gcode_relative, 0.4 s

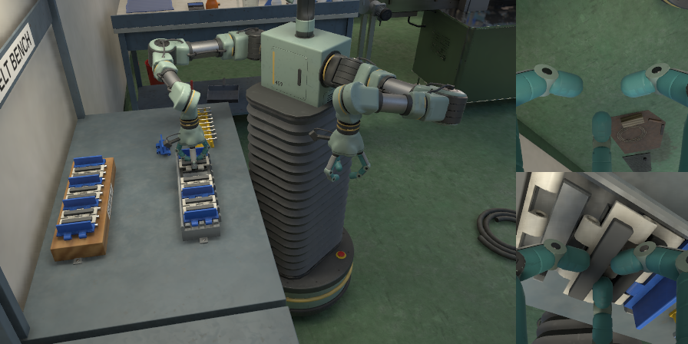R 488 -88 66, -1 0 -100, -60 -80 0, 20, tips 0 -20 132, 14 9 131, -15 9 132. L 360 419 192, 0 0 -100, -58 -81 -1, 36, tips 0 26 132, 23 -13 132, -22 -13 132. Base. Camera 1266 962 942, -59 -56 -58, -69 73 -1

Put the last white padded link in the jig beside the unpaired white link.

T1 G91 G1 X0.2 Y0.1 Z-7.6 A0.0 B0.0 C0.0 S15.7
T1 M100 (middle) -0.6 -0.9 0.6
T2 G91 G1 X0.0 Y0.0 Z0.0 A0.0 B0.0 C0.0 S35.8
